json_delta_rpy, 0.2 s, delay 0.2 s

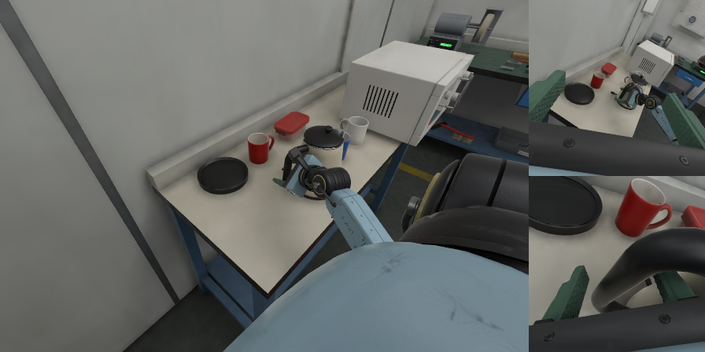R 426 -529 103, 85 -24 -47, 5 -85 52, 68. L 375 49 490, 34 -93 -11, -92 -36 17, 110. Camera 77 -61 606, 50 -54 -67, -74 -68 0

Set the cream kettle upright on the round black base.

{"right": {"position": {"x": -0.1, "y": 0.0, "z": 0.0}, "grip": 0.33}}
